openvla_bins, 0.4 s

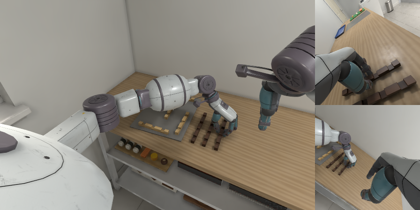R 293 33 556, 6 80 60, 43 -56 71, 23, tips 21 28 153, 22 88 155, 9 54 92. L 307 123 961, 5 79 61, -90 -22 36, 11, tips 21 -41 153, 34 -72 154, 9 -73 154. Base. Camera 710, -6 -80 -60

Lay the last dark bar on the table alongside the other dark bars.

128 128 128 128 128 128 49 128 128 128 128 128 128 128 128 128 128 126 127 128 128 128 32 126 140 130 129 121 130 128 123 130 128 128 128
